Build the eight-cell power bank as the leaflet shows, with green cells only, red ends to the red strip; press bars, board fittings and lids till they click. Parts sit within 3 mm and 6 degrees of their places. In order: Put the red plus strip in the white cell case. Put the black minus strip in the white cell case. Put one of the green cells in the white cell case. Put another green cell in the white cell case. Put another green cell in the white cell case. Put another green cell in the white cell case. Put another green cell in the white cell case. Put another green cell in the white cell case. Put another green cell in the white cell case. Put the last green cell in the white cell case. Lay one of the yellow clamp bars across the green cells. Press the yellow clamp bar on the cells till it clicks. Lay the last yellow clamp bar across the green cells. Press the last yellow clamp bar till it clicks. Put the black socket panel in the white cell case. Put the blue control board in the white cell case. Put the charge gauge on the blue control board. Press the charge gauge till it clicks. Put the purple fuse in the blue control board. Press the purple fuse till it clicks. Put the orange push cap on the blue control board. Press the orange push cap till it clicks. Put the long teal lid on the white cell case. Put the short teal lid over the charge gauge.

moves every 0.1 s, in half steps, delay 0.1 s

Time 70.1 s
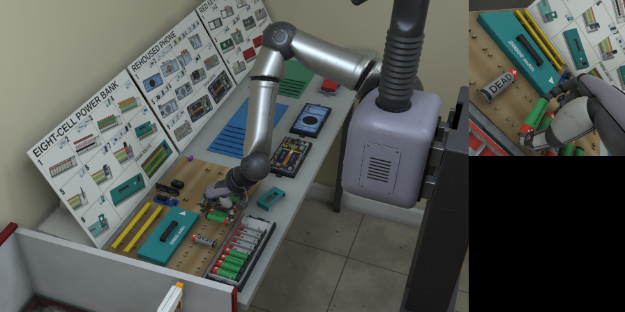C537 R487753520500600500406500535040t513503605i512573605m505537555r492534550e526653559

R512494483500404500500
R514496479500384500500i502478498m500501498r500501498
R519498475500372500500
R521498471500368500500
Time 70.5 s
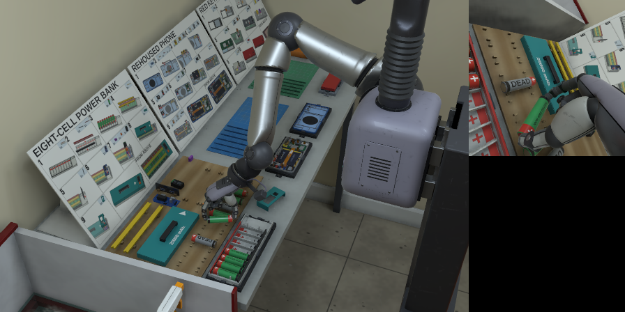C537 R489751517500600500401500485040t513503605i512573605m505537553r492536548e530650564

R523500470500366500500
R524500469500364500500
R525500471500364500500
R527502469500364500500
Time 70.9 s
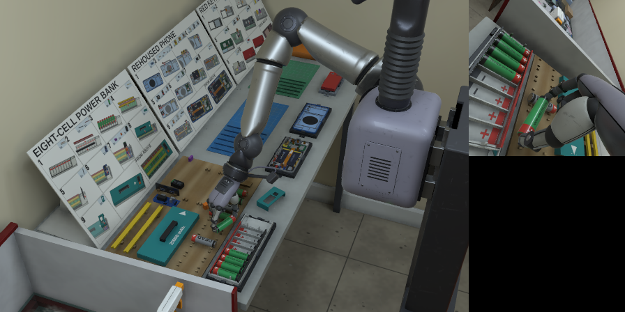C537 R492751512500600500436500423040t513503605i513573606m505538553r492536547e533648568

R525502471500366500500e478534484
R523502470502366499500e469538469
R523502470502366499500e461540452
R521502471502366499500e458538439
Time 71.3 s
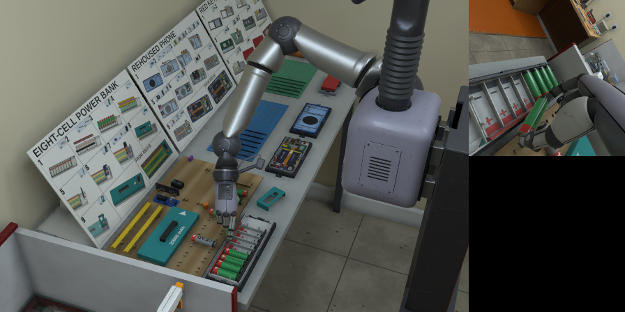C537 R496751507499600500505500400040t513503605i513573606m505538552r492536547e530653567

R521504474500366500500e457538427
R517502477499372498500t500522499
R516502478500382497500
R513502480500406497500
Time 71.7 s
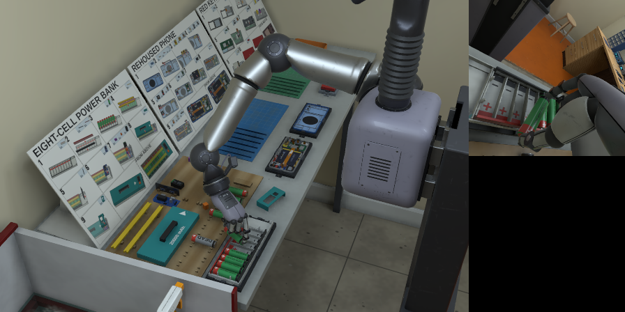C537 R499751503499600500570500428040t512503605i513573606m505538552r492536547e524659557

R512504483502432499500
R514510482500460500500
R514514479
R512512483500492500500
